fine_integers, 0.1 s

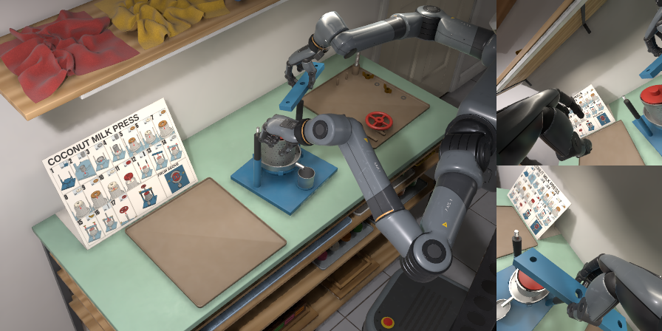R 616 56 1092, -18 -2 -98, 97 14 -18, 34, tips 17 21 123, 26 71 125, 6 71 125, -13 42 56. L 490 399 1162, 34 0 -94, -94 0 -34, 24, tips 17 -18 124, 26 -74 125, 6 -44 75, -13 -40 66. Base. Camera -144 1377 2236, 42 -57 -70, -81 -59 0
61576,5587,109161,-19743,-22758,1955,3421,1681,2070,12337,2575,7138,12453,560,7144,12472,-1349,4211,5645,48989,39888,116205,-20307,20380,-3540,2399,1666,-1841,12362,2598,-7386,12485,560,-4393,7493,-1313,-4041,6639,0,0,0

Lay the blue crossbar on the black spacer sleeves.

62765,10940,109293,-20876,-21470,1915,1965,1962,4664,11624,2478,5872,12157,560,5787,12054,-1336,4216,5636,48916,39913,116239,-20300,20383,-3563,2445,1676,-1780,12360,2538,-7350,12479,560,-4393,7504,-1319,-4040,6648,3,-1,1
